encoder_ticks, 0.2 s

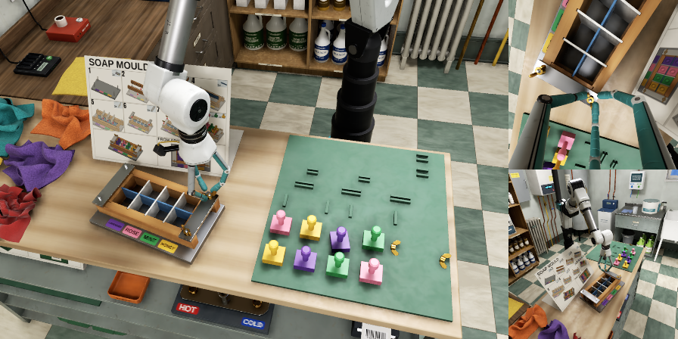R joints 14 132 -97 97 -13 34 -16, 54 -736 82, 0 0 -100, -37 93 0, 18, tips 0 -18 200, 14 8 199, -8 10 198. Torso joints 397. Base. Camera 622 -1063 914, -49 42 -76, 70 71 -6
2206,3547,943,3154,1898,2436,1867,18,0,-18,200,14,8,199,-8,10,198,397,0,0,2048

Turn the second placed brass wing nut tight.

2113,3556,956,3195,2048,2402,2139,20,0,-15,199,14,8,199,-14,8,199,397,0,0,2048
